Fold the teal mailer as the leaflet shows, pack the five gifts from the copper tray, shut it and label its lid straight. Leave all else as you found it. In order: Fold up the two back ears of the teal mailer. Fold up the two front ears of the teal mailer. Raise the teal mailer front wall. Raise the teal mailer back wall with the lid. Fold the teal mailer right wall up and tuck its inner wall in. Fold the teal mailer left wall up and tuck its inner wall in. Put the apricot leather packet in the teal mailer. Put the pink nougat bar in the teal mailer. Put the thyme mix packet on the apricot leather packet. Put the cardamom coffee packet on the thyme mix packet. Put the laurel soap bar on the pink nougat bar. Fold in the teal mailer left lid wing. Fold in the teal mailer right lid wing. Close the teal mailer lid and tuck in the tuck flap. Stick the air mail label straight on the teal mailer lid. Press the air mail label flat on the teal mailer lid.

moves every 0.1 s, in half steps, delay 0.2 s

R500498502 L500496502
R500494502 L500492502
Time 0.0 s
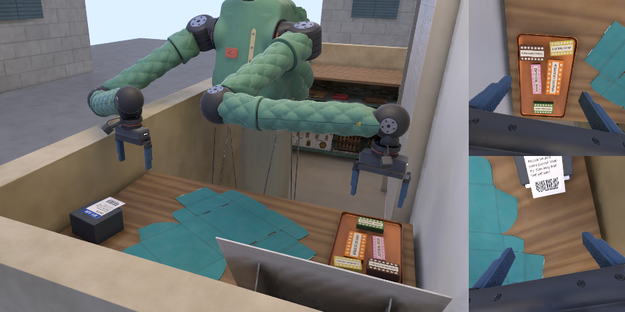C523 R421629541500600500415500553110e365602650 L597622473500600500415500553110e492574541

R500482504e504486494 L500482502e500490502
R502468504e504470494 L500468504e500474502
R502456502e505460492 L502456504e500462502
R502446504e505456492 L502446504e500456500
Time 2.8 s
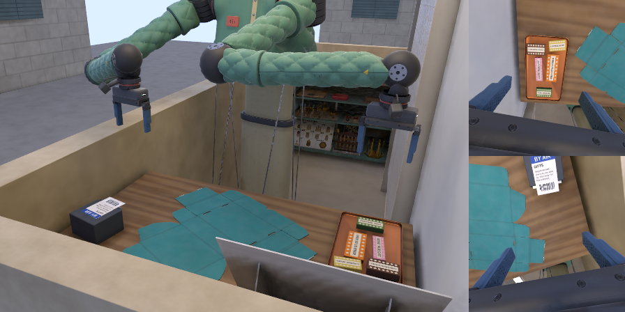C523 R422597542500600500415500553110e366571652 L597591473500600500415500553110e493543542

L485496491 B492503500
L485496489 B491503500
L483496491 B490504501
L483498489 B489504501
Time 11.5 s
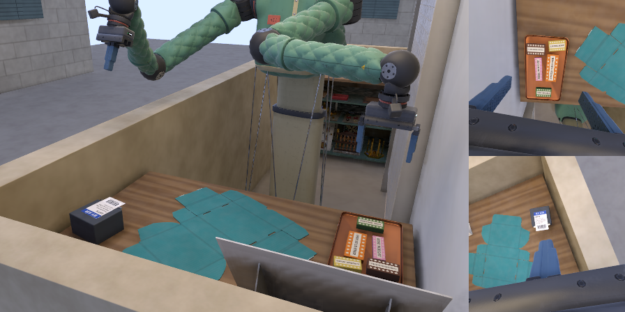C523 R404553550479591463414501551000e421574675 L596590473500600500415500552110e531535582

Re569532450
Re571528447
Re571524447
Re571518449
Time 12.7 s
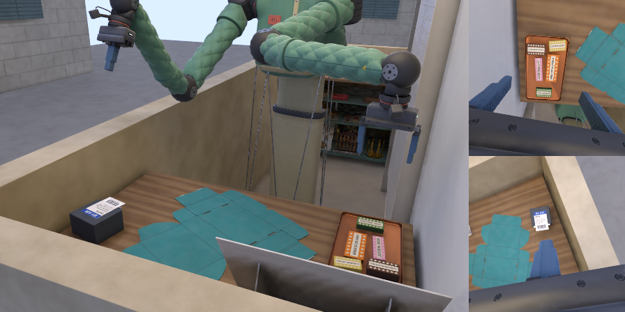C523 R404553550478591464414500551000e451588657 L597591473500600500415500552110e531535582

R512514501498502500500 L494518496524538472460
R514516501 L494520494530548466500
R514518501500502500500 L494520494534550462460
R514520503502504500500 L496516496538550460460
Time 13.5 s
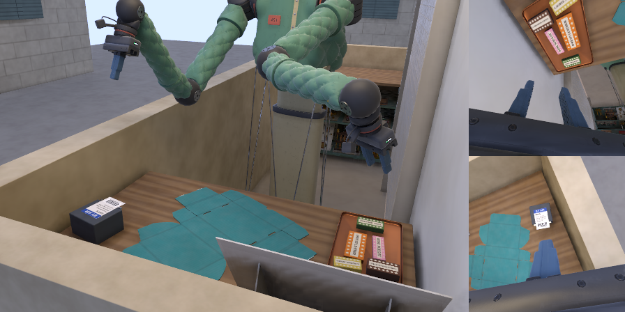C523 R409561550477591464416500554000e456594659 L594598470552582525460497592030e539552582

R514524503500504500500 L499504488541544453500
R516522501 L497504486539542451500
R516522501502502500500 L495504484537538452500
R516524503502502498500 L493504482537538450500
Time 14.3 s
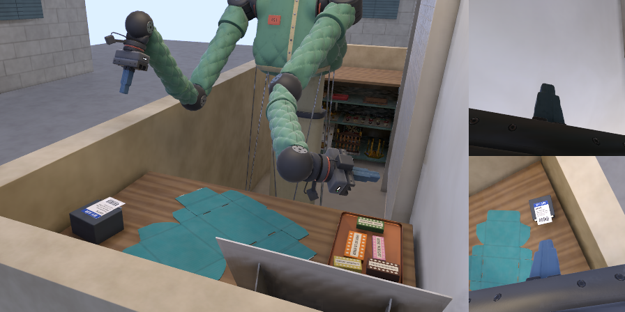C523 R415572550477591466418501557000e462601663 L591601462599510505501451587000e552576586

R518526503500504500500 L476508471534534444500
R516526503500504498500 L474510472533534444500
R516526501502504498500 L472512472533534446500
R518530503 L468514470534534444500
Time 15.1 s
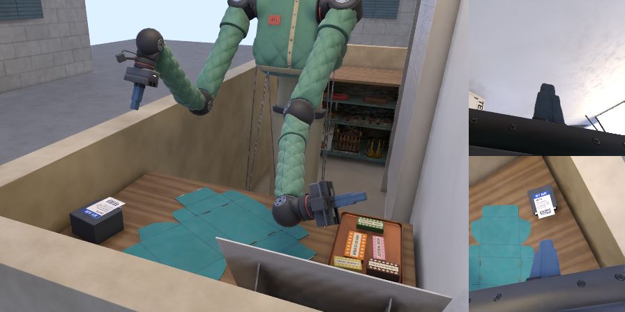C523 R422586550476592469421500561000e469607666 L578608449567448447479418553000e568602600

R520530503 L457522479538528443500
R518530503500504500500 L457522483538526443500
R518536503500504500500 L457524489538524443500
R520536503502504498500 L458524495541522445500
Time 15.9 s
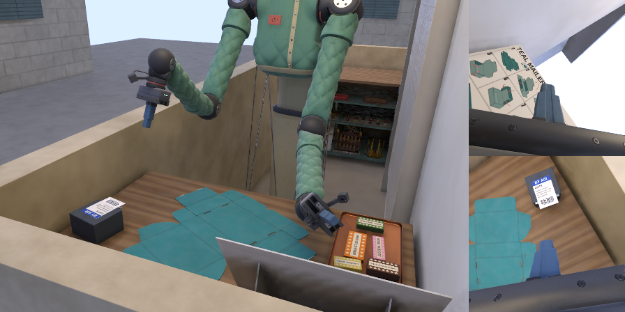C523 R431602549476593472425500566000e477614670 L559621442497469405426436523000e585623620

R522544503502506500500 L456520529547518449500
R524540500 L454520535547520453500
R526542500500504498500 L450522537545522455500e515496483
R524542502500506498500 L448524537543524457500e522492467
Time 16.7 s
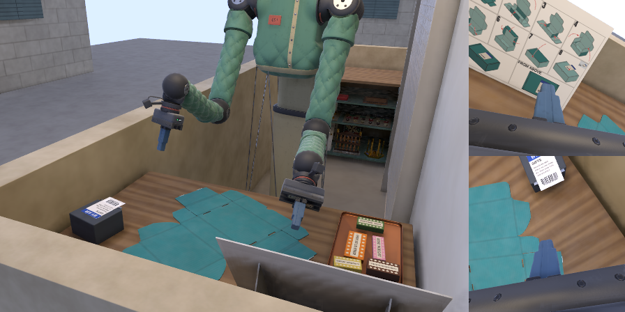C523 R442621549476594476430500571000e487620675 L538633455471548417404487526000e591624620

R526544502500504498500 L456526529544542463500
R528546502502506498500 L468524526544544465500
R530554502502506498500 L477514523542546469500
R528558500502506498500 L485512521538544474500
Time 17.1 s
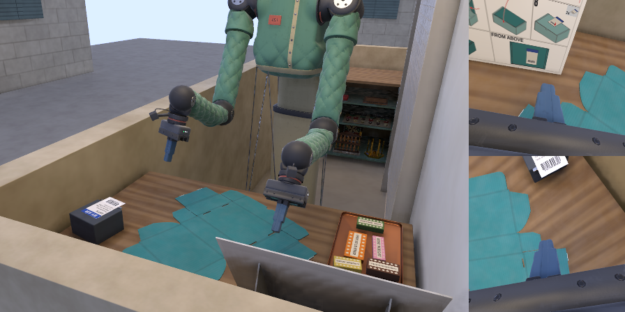C523 R448632549476594478432500573000e493622677 L527641461470578445414503551000e594616605

R514564497504504496500 L487530511529530480500
R502572494506502494500 L484554499519514485500
R494578492507502492500 L480566495517510487500
R491578491507502492500 L480564493515508487500
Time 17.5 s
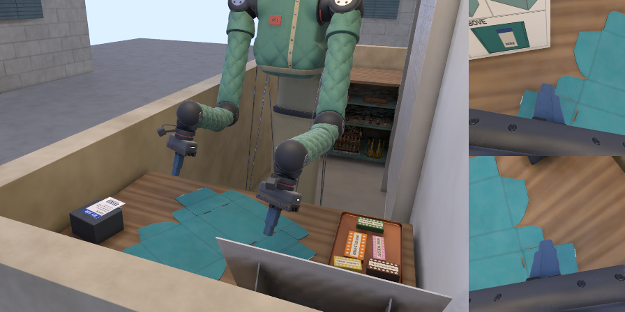C523 R452646548478596481435500576000e497623677 L524648464476594474431502572000e592606592

R492558493504500494500 L486548497511506489500
R496536496502500494500 L492530501507504492500
R500516502 L498510504504502496500
hold
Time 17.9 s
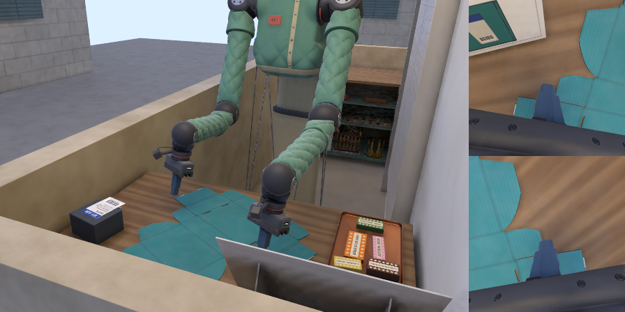C523 R451662545483598486436500577000e496622674 L520662462483598486435500576000e585596585

L502494504
hold
hold
hold
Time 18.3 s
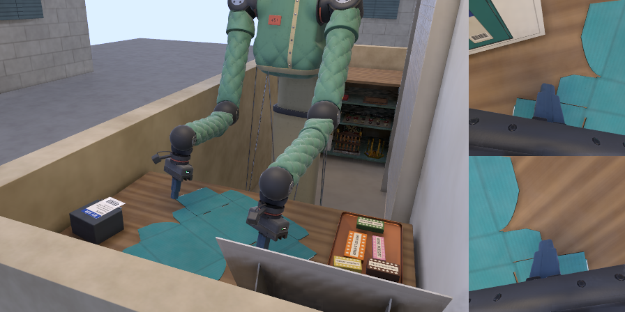C523 R451663545484598486436500577000e496622674 L520663463484598487436500577000e585596585

R496498502
R494498502
hold
R498496504
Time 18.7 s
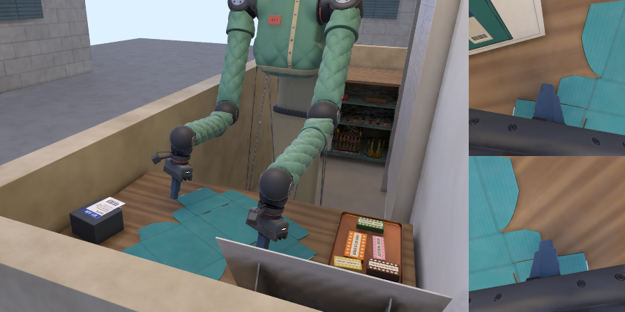C523 R451663545484598486436500577000e496621674 L520663462484598487436500577000e585596584

hold
hold
R507526510 L499524518
R515550515502498500500 L498550532
R513546513 L500548528
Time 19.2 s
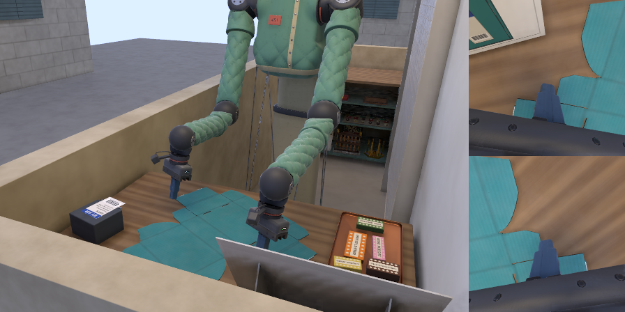C523 R450663545484598486436500577000e496622675 L520663463484598487436500577000e585597585

R502522504 L501522510
R500516504 L500512504
R500512504 L498510504
R498508502 L498506504
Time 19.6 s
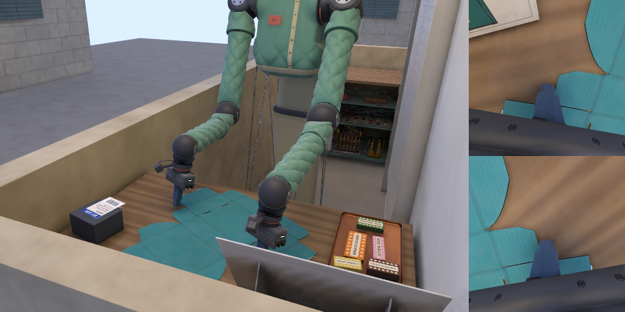C523 R452673547484598487435499576000e497623676 L520673467484598487436500577000e585599587

R498504502 L500502504
R498504502 L500502504
hold
hold
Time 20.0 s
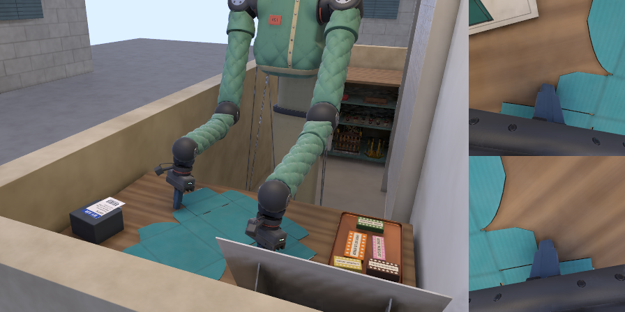C523 R452674547484598487435500576000e497623676 L520674467484598486436500577000e585598587

R502502496 L495502508
R505502492 L489500513
R509502489 L487500515
R507500492 L489498513
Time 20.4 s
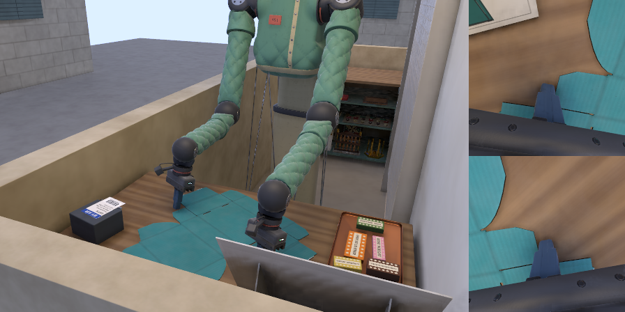C523 R453674547484598488435499576000e497622675 L520674467484598486436500576000e584598587

R506496494 L495494508
R506488494 L495488508500500502500
R506480494 L495478508
R508470496 L493470512
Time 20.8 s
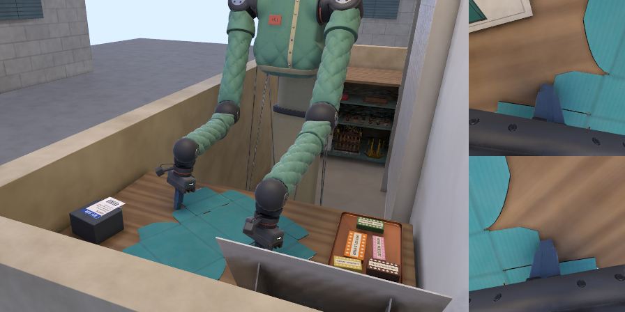C523 R453674546484598488435498576000e497622674 L519674468485598486436501576000e584599588

R512464495 L491464517
R513464491 L489466519
R513464487 L487468519
R513470487 L487474517
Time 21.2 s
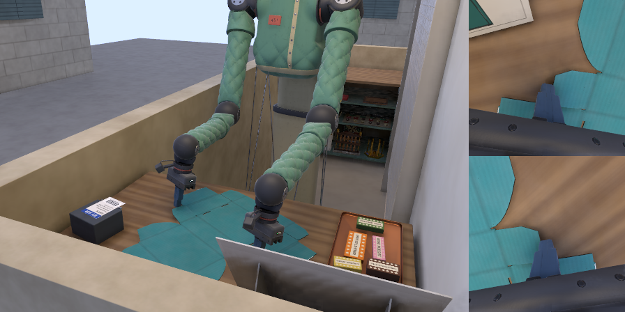C523 R454669545483598488435498576000e498622674 L518668469485598485435501576000e586602590

R502492500 L496492504
R489510515 L507510490
R485524521 L513522485
R487528517 L513526489
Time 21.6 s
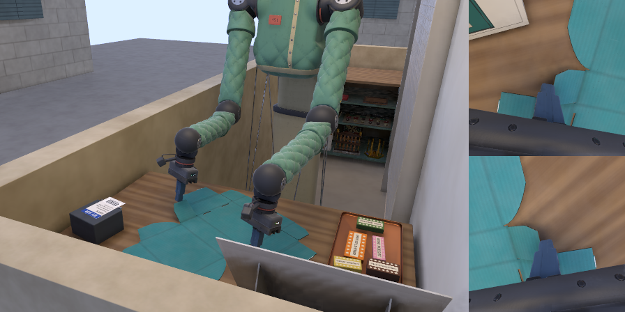C523 R455665544484598488435499576000e498621674 L517665470484598486436501577000e585601590

R495526510498500500500 L508526499
R502520502 L500520506
R508508495 L493506512
R509494489 L489492517
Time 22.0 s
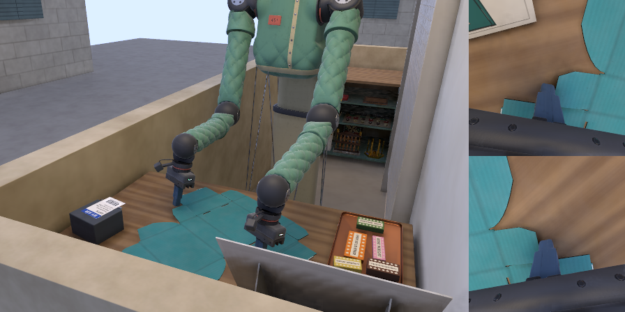C523 R453672546484598487435500576000e498623676 L519672467484598487436500576000e585600588

R511478489 L489476517
R515464485 L485466519
R523458477 L478462527
R530460468 L470464536
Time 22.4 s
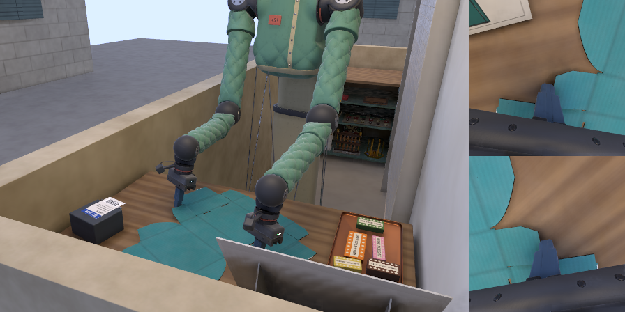C523 R454670545484598487435499576000e498622674 L518669469484598486435501576000e585602590

R539472455 L459474549
R549488445 L450490559
R548500443 L452502557
R539498451 L457498551e467506522
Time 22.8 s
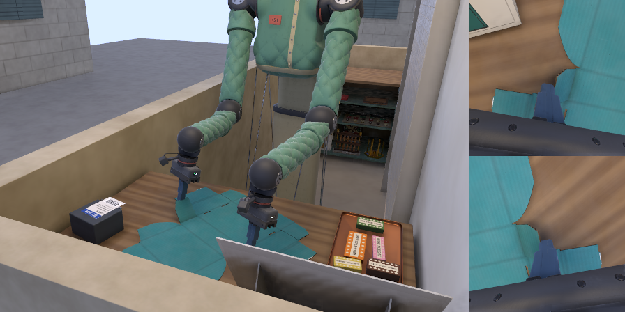C523 R461662537484598487435499576000e501617666 L511662477484598486435501576000e584606596

R538510462 L463510548
R532524468e497464456 L465522544
R528530472e483464461 L472532538
R519534483e474468468 L482534527
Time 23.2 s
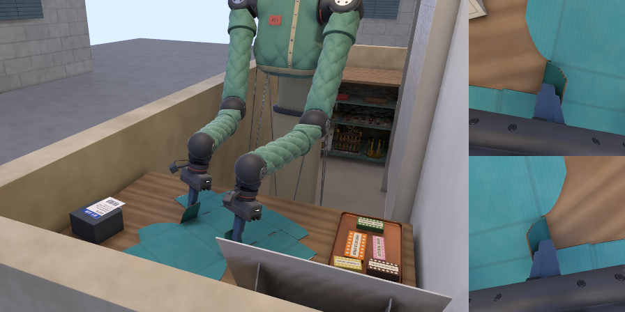C523 R470665526484598487435499576000e504611658 L503664487484598486436500576000e580610603

R509532489e478472471 L487532517
R504524496 L495524508
R502514500 L498514506
R500504502 L502504504
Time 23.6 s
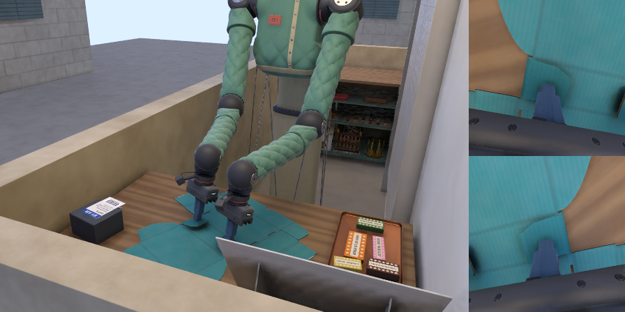C523 R473672522484598487435499576000e501609655 L499672491484598486436500576000e578611605

R495474510 L506474498
R489438519 L515438489
R490408529 L525408488
R503408542 L538408502
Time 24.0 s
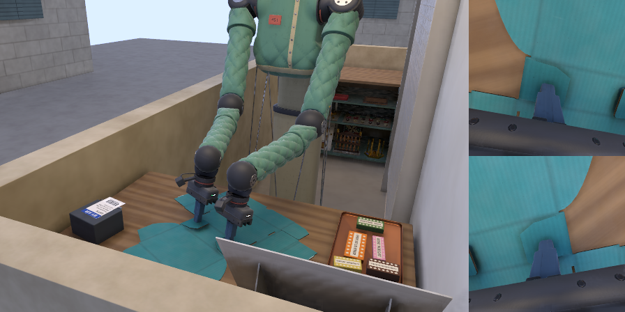C523 R472669523484598487435500576000e501610657 L500669491484598486436500576000e579611604

R526440564 L564440522
R547478585 L588478536
R552502595 L598504536
R544510595e505544574 L602512528
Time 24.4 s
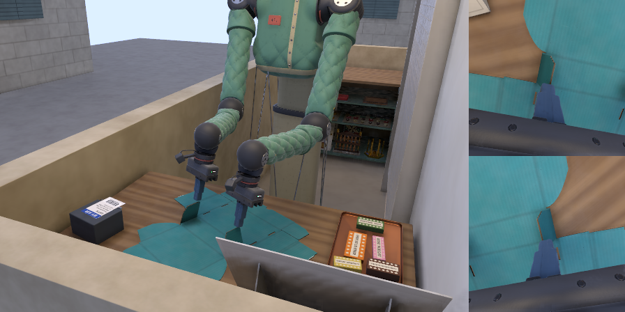C523 R476654534484598486435500576000e505619669 L511654492484598486436500576000e590617608

R532518600e493542581 L603520517
R523522605e503542584 L603522511
R521522609e514538587 L605520507
R523522607e515534585 L605518507
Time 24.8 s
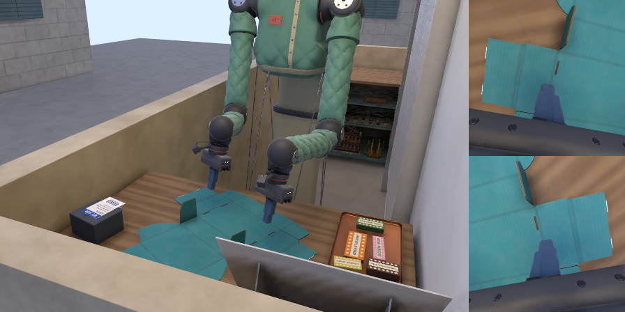C523 R485657555484598486435500576000e507630689 L533657497484598486436500576000e605624615

R524522595e515526577 L593520510
R523528585e514522567 L583526513
R520530559e511514545 L555528513
R516532537 L535530512
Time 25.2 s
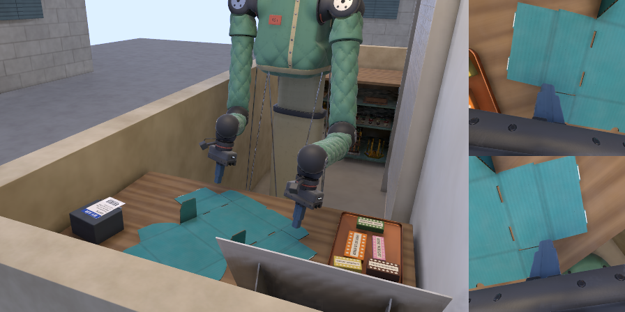C523 R490662576484598486435500576000e511637709 L555662499484598486436500576000e619628620

R509520517 L515520509
hold
hold
L500496504
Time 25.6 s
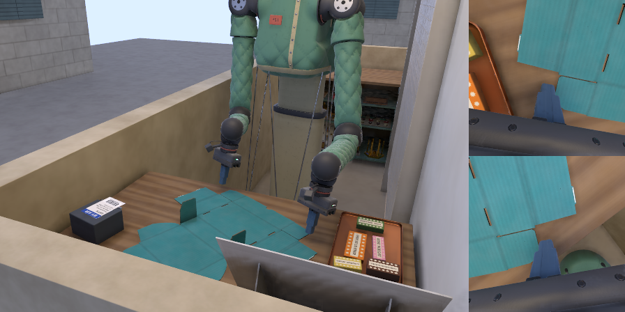C523 R493667583484598487435500576000e512639714 L562667500484598487436500576000e622629623

hold
hold
L500494504
R500496504 L498492506
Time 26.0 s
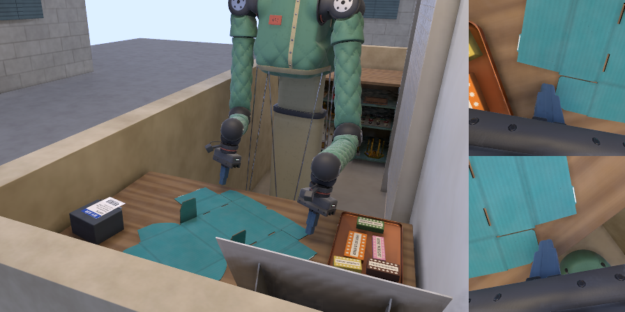C523 R493667583484598487435500576000e512639714 L562667501484598486436500576000e622629623

hold
hold
hold
R498506500 L498504506
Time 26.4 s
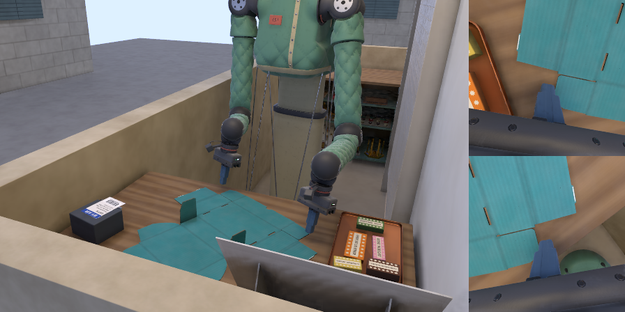C523 R493667583484598487435500576000e513639714 L562667501484598486436500576000e622629623

R496514496500498500500 L499512508500498500500
R498518496 L497518508
R502520498 L496520506
R504520500 L496520506
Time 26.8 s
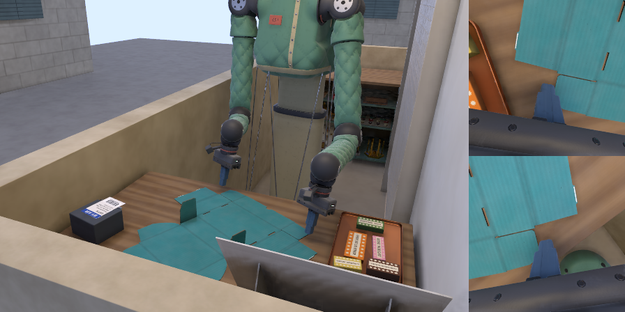C523 R492669582484598487435500576000e512639713 L562669502484598487435500576000e622630624

R502514500 L496514506
R504508498 L495508508
R506504494 L493502510
R506500494 L493498510
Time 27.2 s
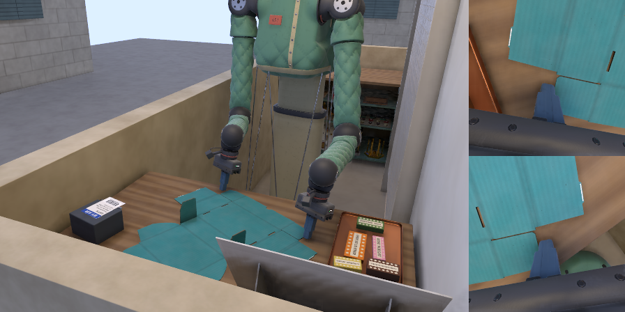C523 R493674581484598487435500576000e513639713 L561674503484598487435500576000e622630625

R506498496 L495496508
R506494494 L494492506
R508488494 L494486506
R508478495 L493478508
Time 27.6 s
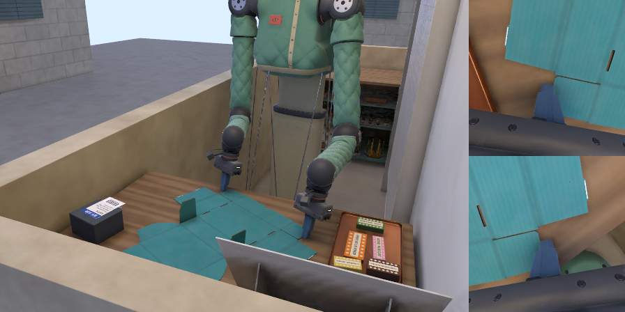C523 R494674581483598488435499576000e513638712 L560674504484598486435501576000e622631626

R508470495 L491472511
R510466493 L489468515
R511466489 L487466517e484498497
R513468487 L485470517
